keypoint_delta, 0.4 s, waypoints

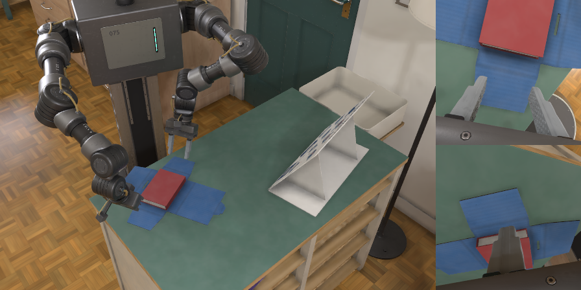R -288 1123 925, 16 91 37, -92 0 39, 0. L -158 1124 1179, -16 91 -37, -92 0 39, 56. Base. Camera 1972, -1 68 74, 100 1 0

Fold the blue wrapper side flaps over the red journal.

R502514506501499504501499504 L497514493499498498499498498 B500500500
